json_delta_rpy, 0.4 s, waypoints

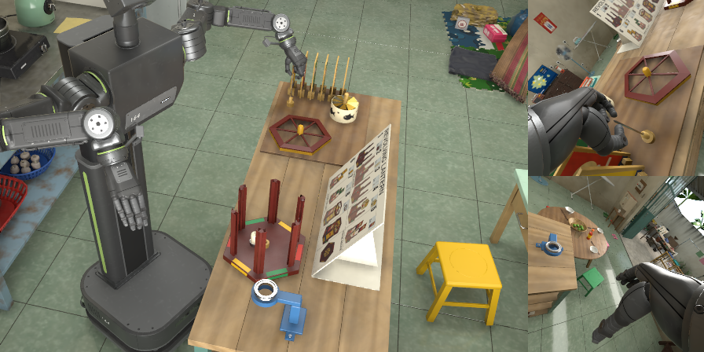R 431 -339 1200, 0 0 -100, 94 -34 0, 81, tips 13 -10 103, 18 89 104, 3 90 105, -11 90 102, -24 88 86. L 182 644 975, 1 0 -100, -100 8 -1, 7, tips 14 -25 90, 15 -53 92, 5 -37 63, -9 -34 55, -18 -32 50. Base. Camera 1157 -877 2102, -43 61 -67, 79 62 6

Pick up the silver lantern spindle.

{"right": {"position": {"x": 0.2, "y": -0.4, "z": -0.1}, "rotation": {"roll": -0.1, "pitch": -0.1, "yaw": 0.6}, "thumb": {"thumb_x": -0.1, "thumb_y": 0.0, "thumb_z": 0.0}}, "left": {"position": {"x": 0.0, "y": 0.0, "z": -10.0}, "rotation": {"roll": 0.1, "pitch": 0.0, "yaw": 0.1}, "grip": 0.08, "thumb": {"thumb_x": -0.1, "thumb_y": -0.1, "thumb_z": 0.0}, "index": {"index_x": -0.1, "index_y": 1.4, "index_z": 0.0}, "middle": {"middle_x": 0.2, "middle_y": -0.1, "middle_z": -0.4}, "ring": {"ring_x": -0.1, "ring_y": -0.1, "ring_z": 0.1}, "little": {"little_x": 0.2, "little_y": 0.1, "little_z": 0.0}}, "base": {"forward": 0.0, "left": 0.0, "turn_left": -0.1}}
